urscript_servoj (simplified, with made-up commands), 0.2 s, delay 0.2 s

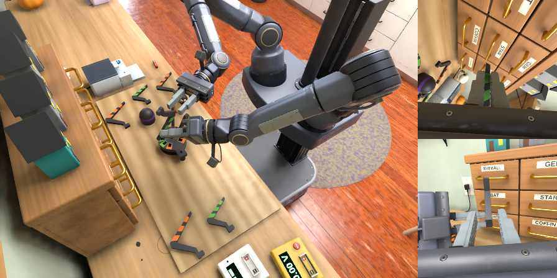R joints 25 50 60 121 7 -56 118, 574 4 242, 91 41 -3, 41 -91 -3, 30. L joints 3 36 14 104 133 25 120, 636 45 199, 75 -61 -25, 42 16 89, 8. Torso joints 513. Base. Camera 769 497 821, -31 -49 -82, -85 53 0
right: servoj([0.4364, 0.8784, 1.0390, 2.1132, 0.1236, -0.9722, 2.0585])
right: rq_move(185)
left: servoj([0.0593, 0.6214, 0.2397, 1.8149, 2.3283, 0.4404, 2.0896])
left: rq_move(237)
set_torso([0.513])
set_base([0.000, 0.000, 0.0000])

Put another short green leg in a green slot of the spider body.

right: servoj([0.3892, 0.9338, 1.0165, 1.9958, 0.1255, -0.9101, 2.0403])
left: servoj([0.0636, 0.6220, 0.2420, 1.8192, 2.3298, 0.4490, 2.0903])
left: rq_move(254)
set_base([0.000, 0.000, -0.0004])
